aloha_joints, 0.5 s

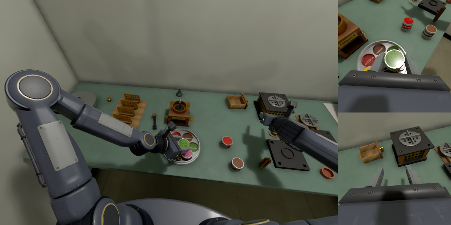R joints 72 54 68 107 46 -37 75, 587 -412 129, 81 -15 -57, -18 -98 0, 57. L joints 19 43 39 135 15 -23 109, 398 -10 108, 44 -63 -64, -82 -57 0, 51. Torso joints 509. Base. Head 7 49. Camera 50 8 720, 64 8 -76, 12 -99 0
[0.328, 0.750, 0.674, 2.361, 0.264, -0.394, 1.899, 0.46, 1.258, 0.934, 1.188, 1.863, 0.795, -0.637, 1.308, 0.52, 0.509, 0.000, 0.000, 0.000, 0.124, 0.862]

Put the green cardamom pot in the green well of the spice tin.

[0.212, 0.813, 0.626, 2.261, 0.323, -0.395, 1.882, 0.41, 1.257, 0.934, 1.188, 1.864, 0.795, -0.639, 1.309, 0.52, 0.509, 0.000, 0.000, -0.001, 0.123, 0.862]
